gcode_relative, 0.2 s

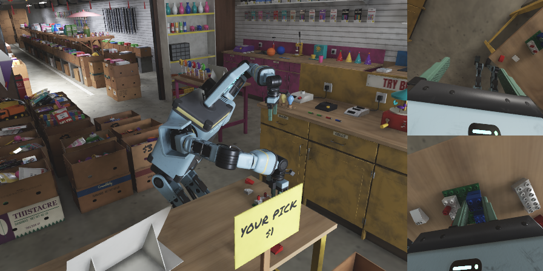R 562 -145 49, -1 0 -100, 85 -52 -1, 30. L 434 248 362, 1 0 -100, 0 -100 0, 110. Base. Camera 842 -1535 984, -41 83 -38, 90 43 -4

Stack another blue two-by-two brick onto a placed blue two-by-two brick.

T1 G91 G1 X0.0 Y0.0 Z-6.4 A0.0 B0.0 C0.0 S0.3
